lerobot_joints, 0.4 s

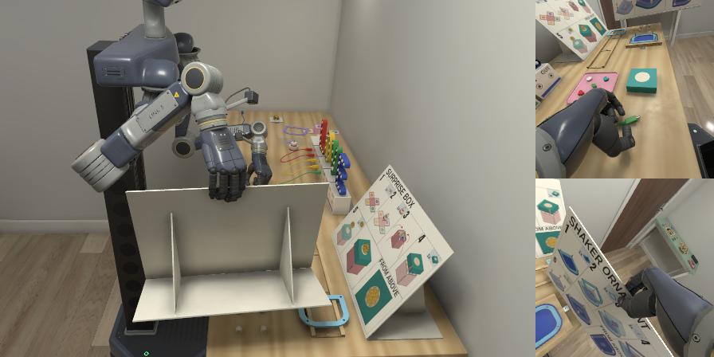R joints 107 83 -50 103 65 -110 42, 265 -568 1221, -5 9 -99, 46 -88 -11, 0, tips 18 46 122, 20 59 125, 5 54 125, -11 48 119, -28 54 110. L joints -41 3 39 97 42 -96 -45, 328 43 879, -38 -20 -90, -48 88 1, 10, tips 18 -29 106, 18 -64 108, 6 -43 74, -10 -40 66, -22 -39 60. Torso joints 673. Base. Camera 283 -1326 1667, 7 88 -47, 100 -6 4
{"right_j1.pos": 106.7, "right_j2.pos": 83.2, "right_j3.pos": -49.6, "right_j4.pos": 102.8, "right_j5.pos": 64.7, "right_j6.pos": -110.4, "right_j7.pos": 42.4, "right_grip.pos": 0, "right_thumb_x.pos": 17.9, "right_thumb_y.pos": 46.0, "right_thumb_z.pos": 122.4, "right_index_x.pos": 20.4, "right_index_y.pos": 58.7, "right_index_z.pos": 125.4, "right_middle_x.pos": 5.2, "right_middle_y.pos": 53.5, "right_middle_z.pos": 124.6, "right_ring_x.pos": -11.3, "right_ring_y.pos": 47.8, "right_ring_z.pos": 119.4, "right_little_x.pos": -28.0, "right_little_y.pos": 53.7, "right_little_z.pos": 109.6, "left_j1.pos": -41.4, "left_j2.pos": 2.6, "left_j3.pos": 39.1, "left_j4.pos": 97.2, "left_j5.pos": 42.2, "left_j6.pos": -96.3, "left_j7.pos": -44.6, "left_grip.pos": 10, "left_thumb_x.pos": 17.8, "left_thumb_y.pos": -29.0, "left_thumb_z.pos": 106.0, "left_index_x.pos": 17.9, "left_index_y.pos": -64.2, "left_index_z.pos": 107.9, "left_middle_x.pos": 6.4, "left_middle_y.pos": -43.3, "left_middle_z.pos": 74.2, "left_ring_x.pos": -10.1, "left_ring_y.pos": -40.2, "left_ring_z.pos": 65.9, "left_little_x.pos": -21.5, "left_little_y.pos": -38.8, "left_little_z.pos": 59.8, "t1.pos": 672.7, "forward.pos": 0.0, "left.pos": 0.0, "turn_left.pos": 0.0}

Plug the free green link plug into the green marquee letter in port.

{"right_j1.pos": 106.6, "right_j2.pos": 83.3, "right_j3.pos": -49.5, "right_j4.pos": 102.7, "right_j5.pos": 64.7, "right_j6.pos": -110.4, "right_j7.pos": 42.4, "right_grip.pos": 0, "right_thumb_x.pos": 11.2, "right_thumb_y.pos": 75.9, "right_thumb_z.pos": 104.0, "right_index_x.pos": 19.4, "right_index_y.pos": 32.6, "right_index_z.pos": 112.3, "right_middle_x.pos": 5.1, "right_middle_y.pos": 43.5, "right_middle_z.pos": 119.5, "right_ring_x.pos": -11.0, "right_ring_y.pos": 43.6, "right_ring_z.pos": 117.7, "right_little_x.pos": -27.5, "right_little_y.pos": 53.2, "right_little_z.pos": 109.6, "left_j1.pos": -42.5, "left_j2.pos": -0.1, "left_j3.pos": 37.8, "left_j4.pos": 94.6, "left_j5.pos": 44.0, "left_j6.pos": -90.5, "left_j7.pos": -45.6, "left_grip.pos": 11, "left_thumb_x.pos": 17.9, "left_thumb_y.pos": -28.9, "left_thumb_z.pos": 106.0, "left_index_x.pos": 17.9, "left_index_y.pos": -64.1, "left_index_z.pos": 107.9, "left_middle_x.pos": 5.7, "left_middle_y.pos": -43.3, "left_middle_z.pos": 74.1, "left_ring_x.pos": -10.1, "left_ring_y.pos": -40.3, "left_ring_z.pos": 65.9, "left_little_x.pos": -21.6, "left_little_y.pos": -38.8, "left_little_z.pos": 59.5, "t1.pos": 672.8, "forward.pos": 0.0, "left.pos": -0.1, "turn_left.pos": 0.0}
